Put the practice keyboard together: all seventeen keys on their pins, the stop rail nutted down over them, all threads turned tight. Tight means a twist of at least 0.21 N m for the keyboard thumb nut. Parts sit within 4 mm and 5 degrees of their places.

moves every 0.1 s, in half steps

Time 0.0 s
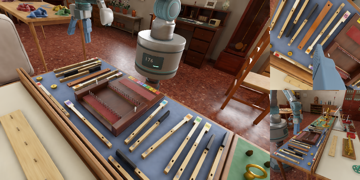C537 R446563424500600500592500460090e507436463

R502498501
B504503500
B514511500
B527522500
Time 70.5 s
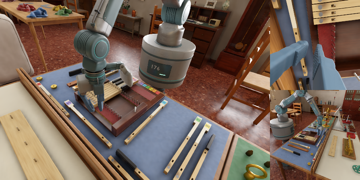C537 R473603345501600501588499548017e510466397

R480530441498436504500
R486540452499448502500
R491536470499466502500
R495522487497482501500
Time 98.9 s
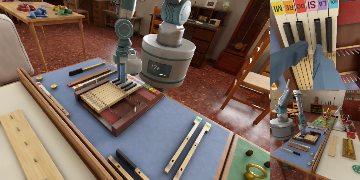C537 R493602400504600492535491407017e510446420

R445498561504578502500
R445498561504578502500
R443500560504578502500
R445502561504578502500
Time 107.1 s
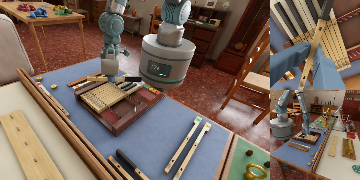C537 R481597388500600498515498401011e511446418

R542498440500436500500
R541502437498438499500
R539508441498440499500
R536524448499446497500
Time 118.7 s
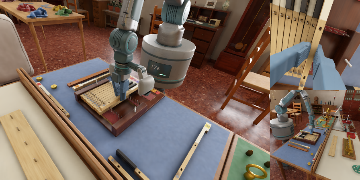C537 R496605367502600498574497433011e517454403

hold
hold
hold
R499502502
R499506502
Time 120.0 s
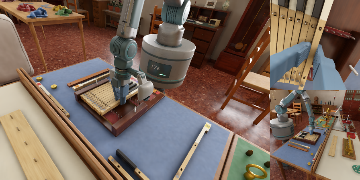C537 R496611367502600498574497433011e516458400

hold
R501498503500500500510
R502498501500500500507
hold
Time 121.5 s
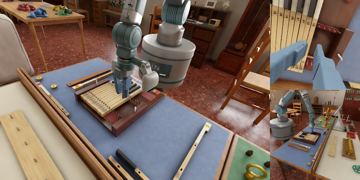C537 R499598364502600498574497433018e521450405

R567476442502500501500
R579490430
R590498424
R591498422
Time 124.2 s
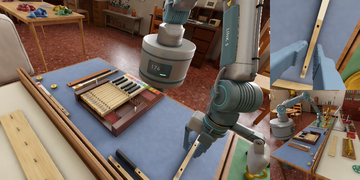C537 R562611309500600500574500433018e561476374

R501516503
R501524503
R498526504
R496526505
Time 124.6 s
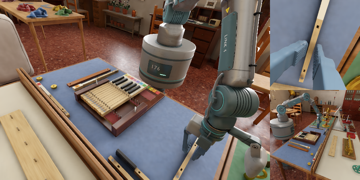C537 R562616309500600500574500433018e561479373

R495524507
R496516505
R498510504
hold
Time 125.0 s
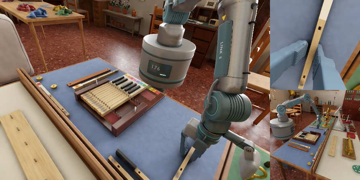C537 R561620310500600500574500433018e561482371

hold
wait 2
R499498502500500500482
hold
hold
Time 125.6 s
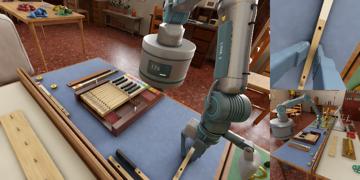C537 R561620310500600500574500433012e561482371

hold
hold
hold
R499490502
R498480504
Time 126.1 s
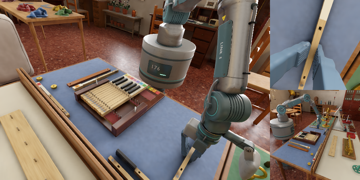C537 R561619310500600500574500433012e561482371

R492454508
R484432517
R467416531
R451416546
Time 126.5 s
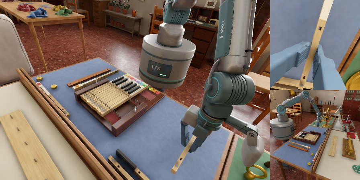C537 R557607314500600500574500433012e559472376

R437426558
R428442564500500500500
R423464571
R419482574501500498500
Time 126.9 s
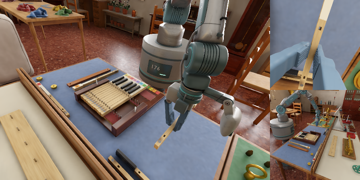C537 R543597326501600499574499433012e551459386

R417494575
R415498574500500500500
R416498576
R416496576
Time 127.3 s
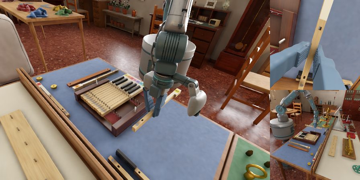C537 R526597341501600498574498433012e541453393

R417496575500500500500
R417498575
R417504575
R419510574
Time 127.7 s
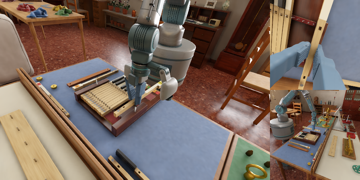C537 R509597355502600498574497433012e530450400

R430524563500500500500
R443536554
R463536534
R480524520
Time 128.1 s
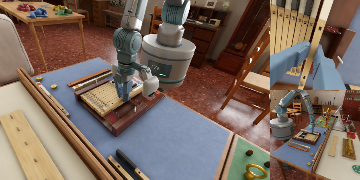C537 R499603364503600498574496433012e520453402

hold
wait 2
R502498501
hold
hold
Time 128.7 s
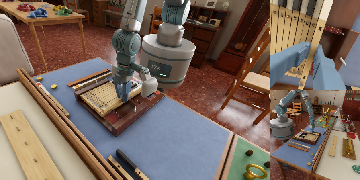C537 R498605365502600498574497433012e519454402

hold
R504498500
hold
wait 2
R501502503
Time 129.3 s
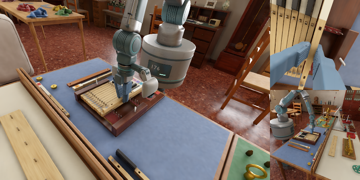C537 R499605365502600498574497433012e519454401

R501506503
R502510501
R500512500
R500514500
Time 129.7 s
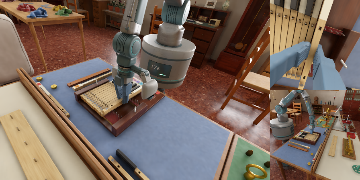C537 R499607365502600498574497433012e519456400

R501514503
R501514503
R502512501
R502506501
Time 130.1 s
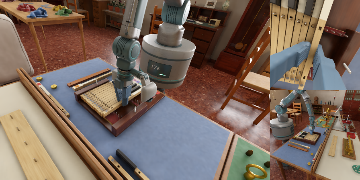C537 R498610365502600498574497433012e517458399

hold
hold
R502500501500500500510
R502500501500500500506
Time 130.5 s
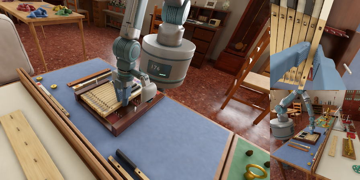C537 R498611365502600498574497433012e518458398

hold
hold
hold
hold
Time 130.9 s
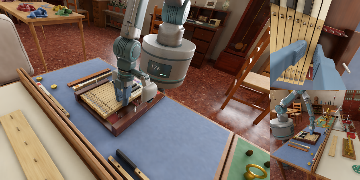C537 R499610364502600498574497433020e518458398

hold
hold
R502502501
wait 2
R503494499
R503482499
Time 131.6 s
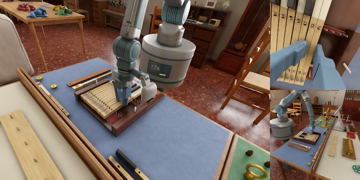C537 R499610364502600498574497433018e518458398

R503456497498502499500
R504436495500504500497
R505436478500514500500
R508450458500524500500
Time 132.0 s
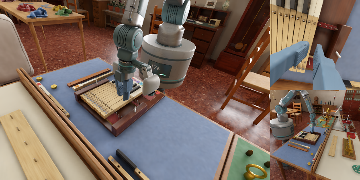C537 R499599361502600498570497429015e522452403

R510472428500540500500
R513488407500552500500
R514498395502560501500
R515498393500562500500
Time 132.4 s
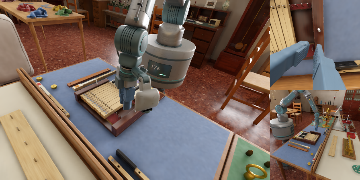C537 R502597343501600499540499408015e526455397

R515496391500564500500
R515496391498564499500
R514496390500564500500
R515498391500564500500
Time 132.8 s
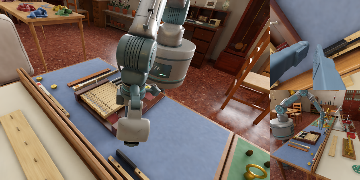C537 R504597321500600500497500400015e529465387

R515502391499562502500
R515510393497562501500
R513526396498560499500
R512544403498558499500
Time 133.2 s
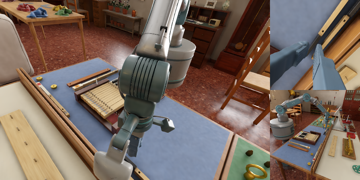C537 R507600299500600501456501410015e531480377

R512558413498550499500
R510558428497542501500
R506542452497528501500
R504524476497516501500
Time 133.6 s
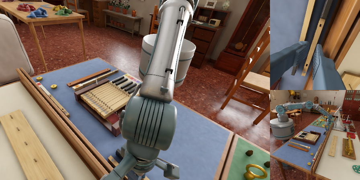C537 R509611286500600501434500425015e533503369

R500506491
hold
R499498502
hold
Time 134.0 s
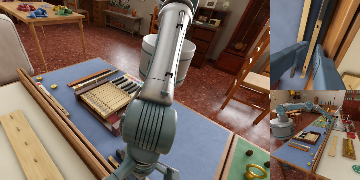C537 R509611285500600500433500426015e533505368

hold
hold
hold
R498496504
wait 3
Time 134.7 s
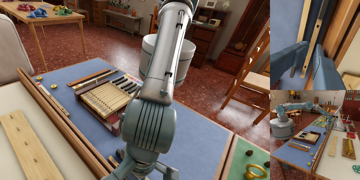C537 R509611285500600500433500426015e533505369

R497504501485502515500
R496508500471502526500
R501510503474500524500
R501516503487498510500
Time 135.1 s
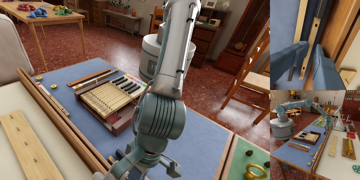C537 R509613285487598486434482428015e536495370

R500522500
R499518502
R506508507
R508502512
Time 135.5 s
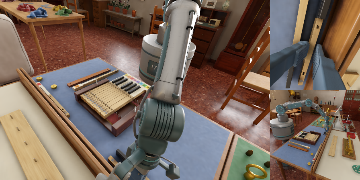C537 R509617285487598485434480427015e536496370

R507498510
hold
R501504503
R499508502503500499500
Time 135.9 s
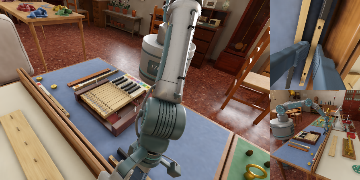C537 R510617286487598485434480427014e536496370

R498514504517500486500
R501514507529500474500
R502510505523500477500
R505502504511500490500
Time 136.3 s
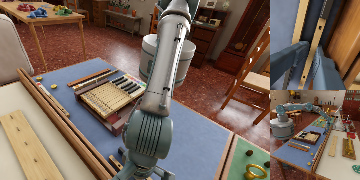C537 R510620286499600499433499426015e533509368

R503498503
hold
hold
R501498503498500499485
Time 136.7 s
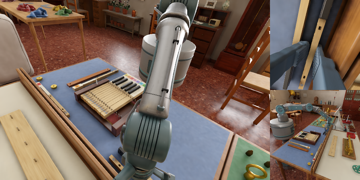C537 R510620286500600501433500426015e533511368

hold
hold
hold
hold
hold
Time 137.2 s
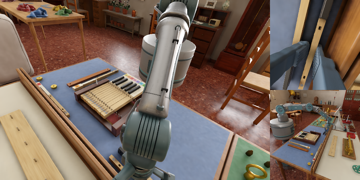C537 R510620286500600500433500426015e533510368

hold
hold
hold
hold
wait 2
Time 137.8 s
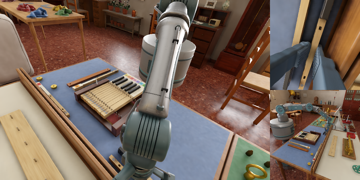C537 R510620286500600500433500426011e533510368

R501490503
R500478504
R498452504
R498428510500496500500
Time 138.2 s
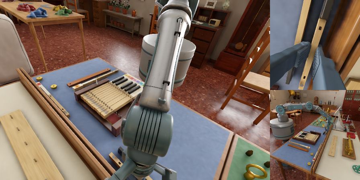C537 R510615287500600500433500426011e533506368

R498410525500486500500
R495408546500474500500
R492424573499460502500
R490446592500448500500
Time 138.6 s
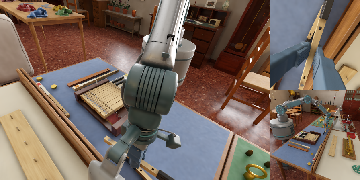C537 R509599297499600499450498413011e533486374

R489470604502440501500
R488486606502438501500
R487496608502438501500
R487498608500438500500
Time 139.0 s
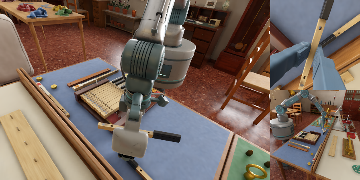C537 R507597315499600498486498401011e531468384

R487498608500438500500
R490498607500438500500
R490498607502438501500
R488498606502438501500
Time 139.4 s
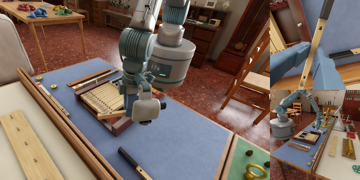C537 R504597336500600497529497404011e528457393

R488502606501438498500
R489510604501440498500
R490526592500448500500
R494538574502458501500
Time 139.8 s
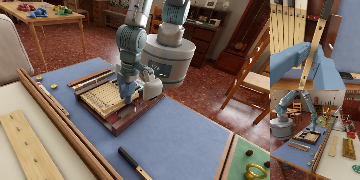C537 R501600358502600497567496426011e524452401

R496534549502472501500
R498522525502484501500
hold
R503500503
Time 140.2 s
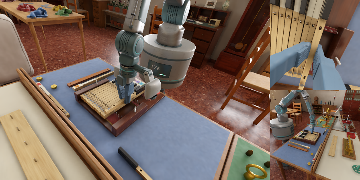C537 R501605363502600498574497433011e521454400

hold
hold
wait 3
R502500501
hold
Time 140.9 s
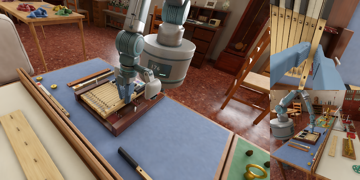C537 R501605363502600498574497433011e521454400

R502498501
hold
hold
hold
R500502500
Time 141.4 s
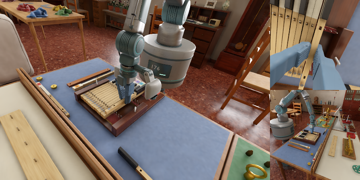C537 R501605363502600498574497433011e521454400

R501508498
R501512498
R500512500
R502512501
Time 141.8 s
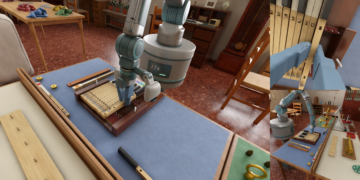C537 R501607362502600498574497433011e520456399

R501514503
R502514501
R500512500
R502506501
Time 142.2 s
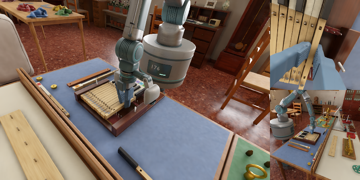C537 R501611362502600498574497433011e520458397

hold
hold
hold
R500498500501500498510
R500498500501500498507
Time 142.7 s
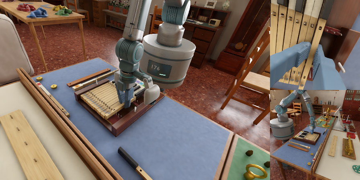C537 R501611362502600498574497433011e519459397

hold
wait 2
R503502503
hold
hold
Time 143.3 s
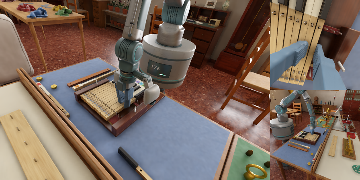C537 R501610362502600499574497433017e519459397

R504492502
R504480502
R504462502
R501454503498504499500
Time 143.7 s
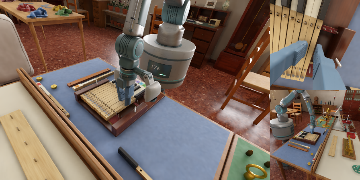C537 R501606362503600498574497433018e521456399

R495464511500514500500
R490482522500526500500
R480494539500546500500
R473496551500564500500
